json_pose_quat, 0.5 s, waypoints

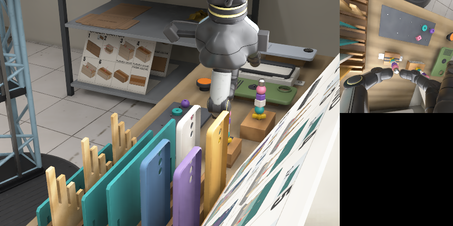R 779 98 112, -11 19 -98, -49 85 22, 14, tips 0 -20 158, 30 124 157, 0 17 160, -30 124 157. Camera 1310 -550 531, -64 61 -47, 69 72 0
{"arm": {"position": [0.779, 0.098, 0.112], "rotation": [0.030, 0.256, -0.961, -0.105], "gripper": 0.014, "thumb": [0.000, -0.020, 0.158], "index": [0.030, 0.124, 0.157], "middle": [0.000, 0.017, 0.160], "ring": [-0.030, 0.124, 0.157]}}

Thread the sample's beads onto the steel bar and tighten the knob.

{"arm": {"position": [0.777, 0.099, 0.112], "rotation": [0.069, 0.624, -0.774, -0.081], "index": [0.030, 0.125, 0.157]}}
